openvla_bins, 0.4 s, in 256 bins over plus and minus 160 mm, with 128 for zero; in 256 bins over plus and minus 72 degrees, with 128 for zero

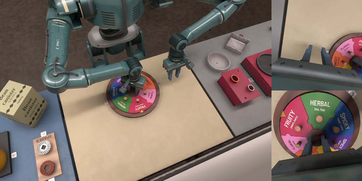R -13 -5 947, -2 46 89, -95 -28 13, 29. L 194 -72 938, 7 63 77, -90 37 -22, 31. Base. Camera 871, 3 -47 -88

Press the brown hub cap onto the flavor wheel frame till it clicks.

128 133 137 128 128 128 0 128 128 128 128 128 128 72 128 128 128
